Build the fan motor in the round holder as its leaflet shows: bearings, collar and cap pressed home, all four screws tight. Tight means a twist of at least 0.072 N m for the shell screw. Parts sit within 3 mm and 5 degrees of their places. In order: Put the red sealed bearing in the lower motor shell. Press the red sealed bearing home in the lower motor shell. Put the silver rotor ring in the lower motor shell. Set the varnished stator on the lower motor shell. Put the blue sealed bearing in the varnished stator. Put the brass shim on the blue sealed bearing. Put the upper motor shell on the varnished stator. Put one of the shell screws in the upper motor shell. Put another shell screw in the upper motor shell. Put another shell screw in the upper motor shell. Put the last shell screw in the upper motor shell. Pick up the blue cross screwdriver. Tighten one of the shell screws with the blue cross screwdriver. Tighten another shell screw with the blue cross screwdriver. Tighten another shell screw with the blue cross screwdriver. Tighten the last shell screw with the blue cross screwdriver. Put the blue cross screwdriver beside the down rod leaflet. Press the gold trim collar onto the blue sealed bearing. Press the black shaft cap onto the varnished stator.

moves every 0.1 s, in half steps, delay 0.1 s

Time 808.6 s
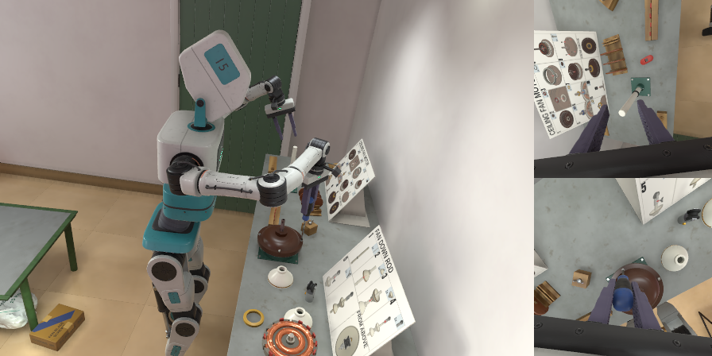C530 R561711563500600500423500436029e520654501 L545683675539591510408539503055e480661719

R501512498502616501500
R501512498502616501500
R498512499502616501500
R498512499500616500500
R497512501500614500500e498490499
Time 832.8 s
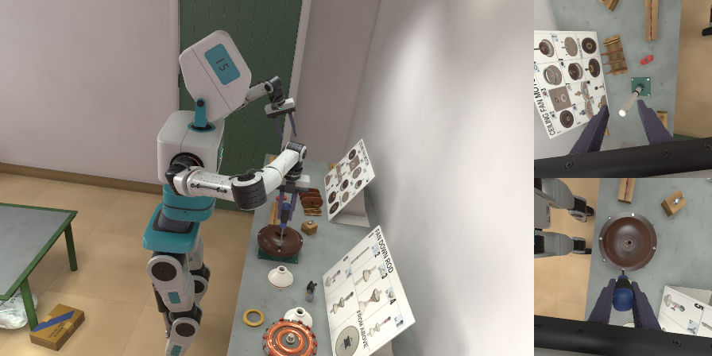C530 R538708544500600500600500501029e503644477 L545683675539591510408539503055e480661719

R500500500500386500500
R498500499500384500500
R498500499500384500500e503510499
R501500498500382500500
R501500498500382500500
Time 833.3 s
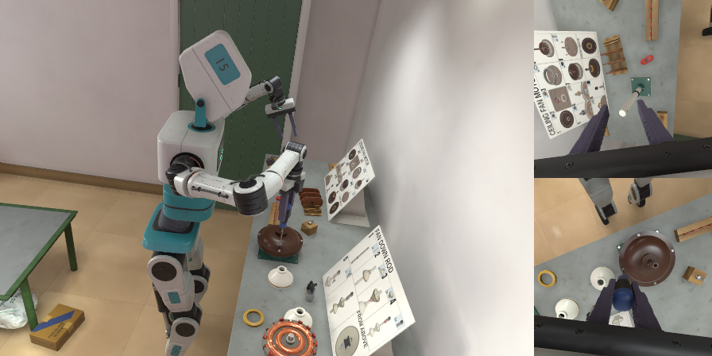C530 R538708544500600500547500588029e504648477 L545683675539591510408539503055e480661719

R500500500500384500500
R500500500500384500500
R500500500500382500500e501506498
R501500498500382500500
R501500498500382500500
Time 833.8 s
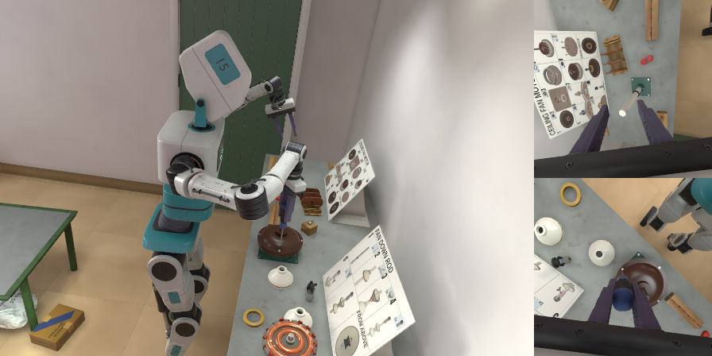C530 R538708544500600500442500581029e505651477 L545683675539591510408539503055e480661719

R500500500500384500500
R502500501500384500500
R502500501500382500500
R500500500499382502500e501506498
R500498500499382502500
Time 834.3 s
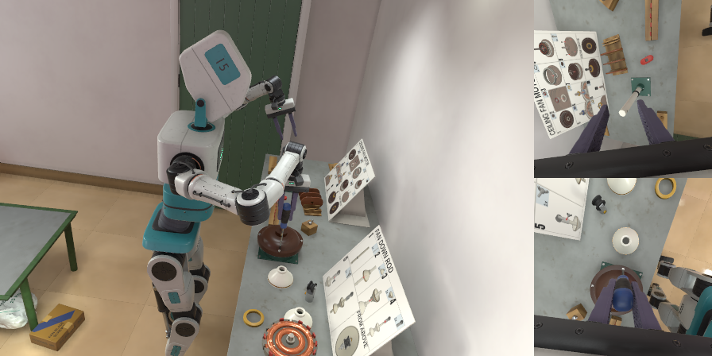C530 R538709544500600500401500484029e506655477 L545683675539591510408539503055e480661719

R502500501500384500500
R501502503500384500500
R499502502500388500500
R500504500500416500500
R500508500500448500500
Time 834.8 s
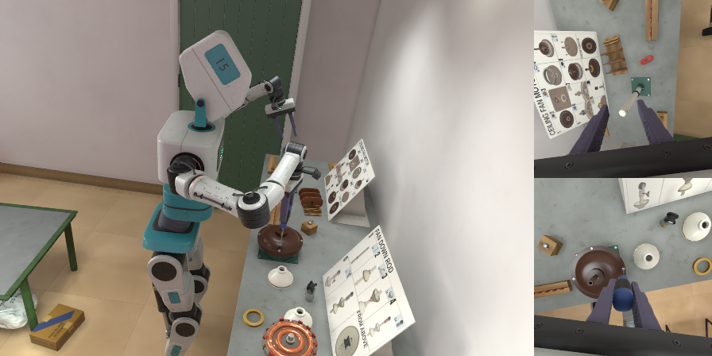C530 R538709544500600500465500406029e507658477 L545683675539591510408539503055e480661719

R500512500499476502500
R500512500e500500500
R500512500e497498496
R498512499500508500500
R500512500500546500500
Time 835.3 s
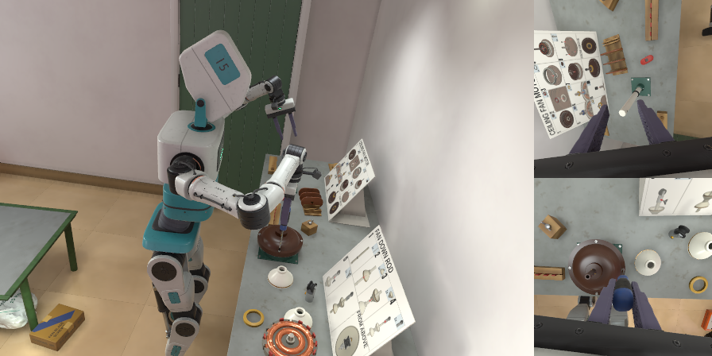C530 R538711544500600500480500402029e507659477 L545683675539591510408539503055e480661719

R500512500500590500500
R500512500500610500500
R499512497500614500500
R499512497502614501500e494492495
R499512497502614501500
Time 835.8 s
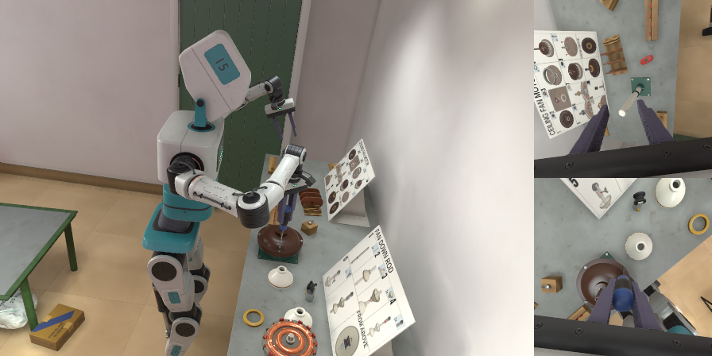C530 R538711544500600500413500451029e507658477 L545683675539591510408539503055e480661719

R498512499500616500500
R498512499500616500500
R498512499500614500500
R498512499500614500500e496490498
R500512500500614500500e496488498
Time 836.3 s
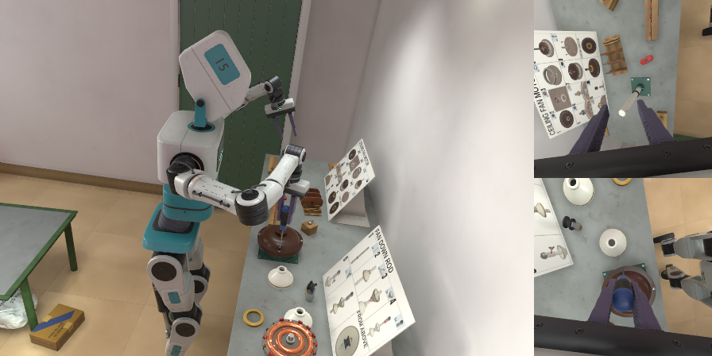C530 R538711544500600500415500553029e506656477 L545683675539591510408539503055e480661719

R500512500500614500500e498494499
R500512500500616500500e498494499
R498512499502616501500e496494498
R498512499502614501500e496494498
R499512502500614500500e498494499
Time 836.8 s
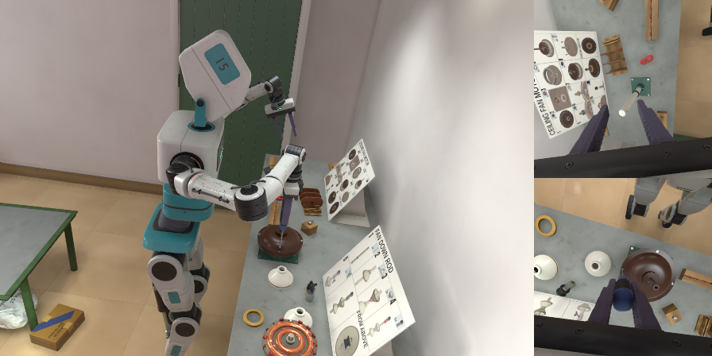C530 R538711544500600500506500600029e505652477 L545683675539591510408539503055e480660719

R499512502500614500500e499494502
R500512500502614501500e497492501
R500512500502614501500
R500512500502616501500
R500512500500616500500
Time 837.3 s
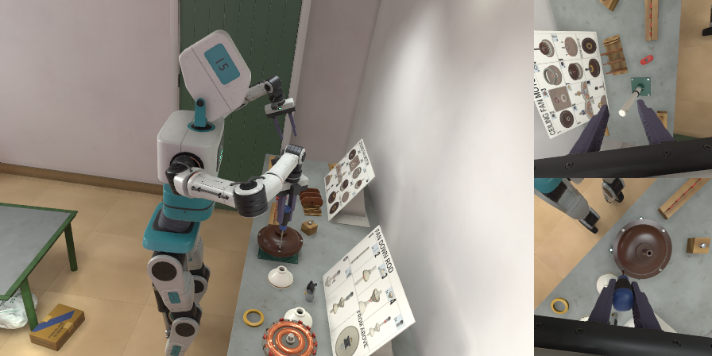C530 R538711544500600500590500544029e504649477 L545683675539591510408539503055e480660719

R500512500500606500500
R500512500502566501500
R500512500502526501500
hold
hold
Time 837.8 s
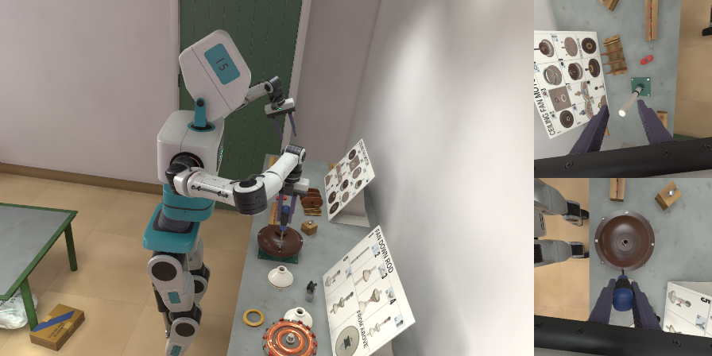C530 R538711544500600500599500483029e504648477 L545683675539591510408539503055e480660719

R500498500
R500486500501498503500
R500482500500484500500
R499488502500466500500e499492502
R500494500500432500500
R500498500500400500500
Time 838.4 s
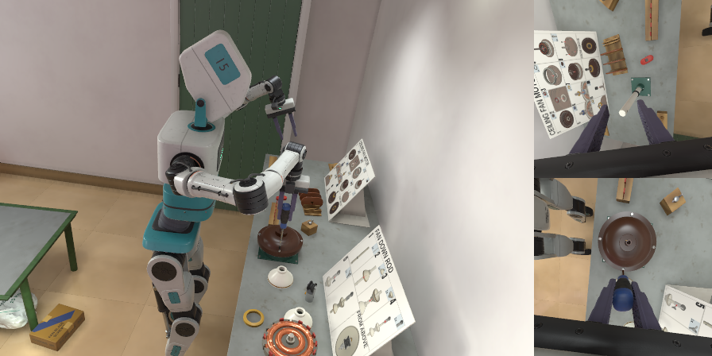C530 R538709544500600500600500496029e504647477 L545683675539591510408539503055e480660719

R500500500500386500500
R498500499500382500500
R498500499500382500500e501510498
R501500498500384500500
R501500498500384500500
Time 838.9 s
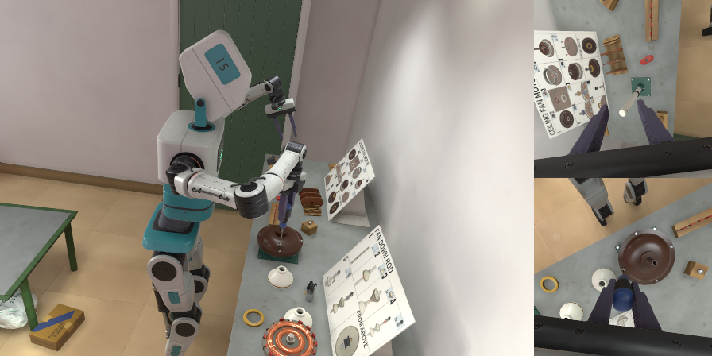C530 R538709544500600500554500584029e505650477 L545683675539591510408539503055e480661719

R500500500500382500500
R500500500500382500500
R500500500500384500500e501508498
R501500498500384500500
R501500498500382500500
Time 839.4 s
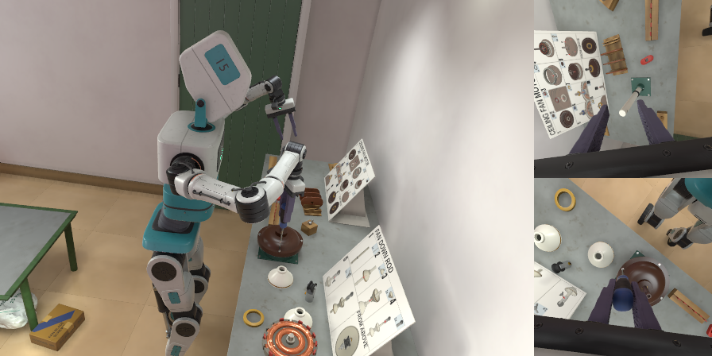C530 R538709544500600500449500586029e506654477 L545683675539591510408539503055e480661719

R502500501500382500500
R502500501499384502500e504506502
R500500500499384502500
R500500500500382500500
R500500500500382500500
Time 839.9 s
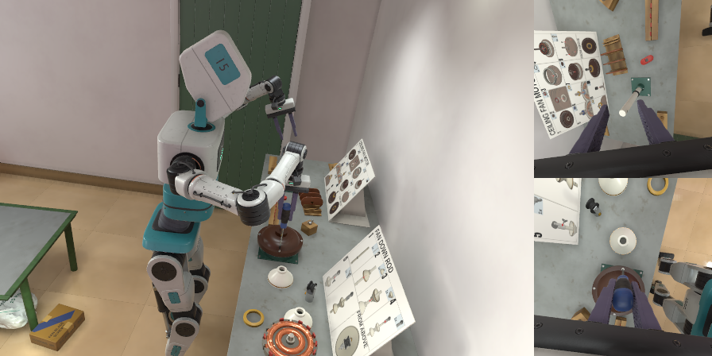C530 R538709544500600500400500493029e507656477 L545683675539591510408539503055e480661719

R502500501500382500500
R502500501500382500500e502506501
R499502502499388502500
R499504502499418502500
R500508500500450500500
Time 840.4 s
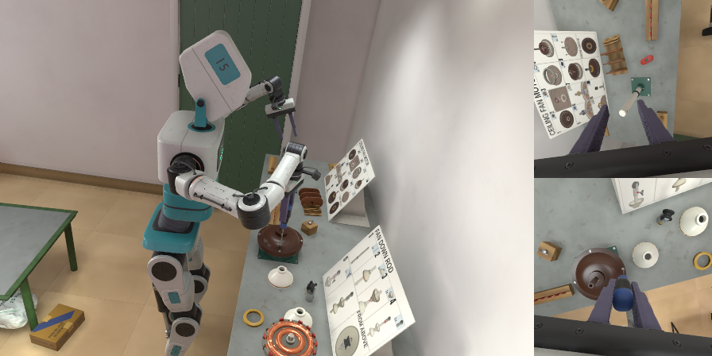C530 R538709544500600500461500408029e507659478 L545683675539591510408539503055e480661719

R500512500501476498500
R500514500
R500512500
R500512500500508500500
R500512500500546500500
